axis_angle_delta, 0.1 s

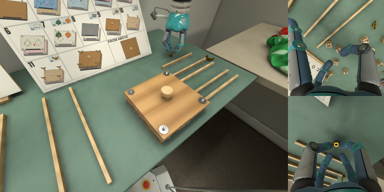R 536 -293 838, 0 -2 -100, 5 -100 2, 26, tips 0 -19 123, 20 0 123, 0 20 123, -20 0 123. L 296 329 950, 0 0 -100, -94 -35 0, 26, tips 0 19 111, 92 0 112, 0 -20 111, -96 0 109. Base. Head -20 50. Camera 148 -26 1075, 60 -22 -77, -34 -94 0

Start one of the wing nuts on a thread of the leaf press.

right position: 0.1 0.0 0.0; gripper: 2.6; thumb: 0.0 0.0 0.0; index: 0.1 0.0 0.0; middle: 0.0 0.0 0.1; ring: 0.0 0.0 0.1
left position: -0.2 1.4 -1.6; rotation: 0.90 0.26 0.34 0.2; gripper: 2.5; thumb: 0.0 0.0 0.0; index: 0.4 0.0 -0.4; middle: 0.0 0.0 0.0; ring: 0.1 0.0 0.0
base: 0.0 0.0 0.0
